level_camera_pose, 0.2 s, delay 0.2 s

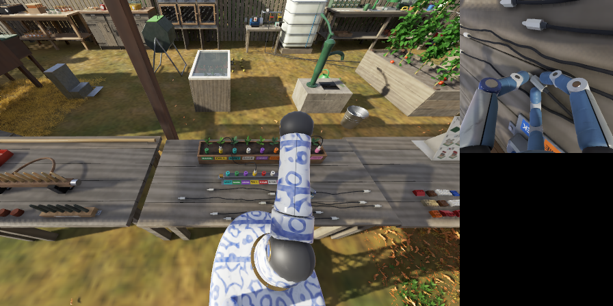R 424 810 344, 62 76 -21, -72 66 24, 19, tips 0 -21 148, 15 6 146, -14 7 145. Base. Head 0 51. Camera 827, 0 78 63, 100 0 0
R606702336562576479428566524019t500500500i500500500m500500500 B500500500 E500500

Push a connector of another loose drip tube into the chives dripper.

R606703336562576479428565524025t500491499i492500496m507499497
